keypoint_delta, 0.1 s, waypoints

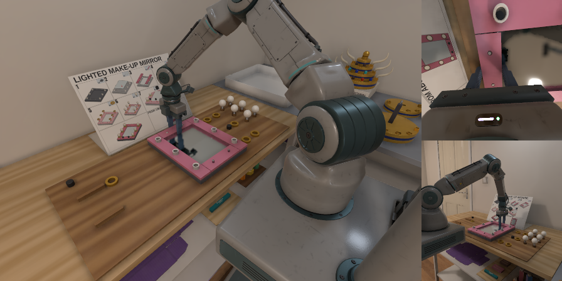R -147 493 762, 0 100 0, 71 0 -70, 45. Base. Camera 534, 0 59 81, 100 0 0

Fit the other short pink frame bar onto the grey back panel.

R500500500493499508508499492 B500500500
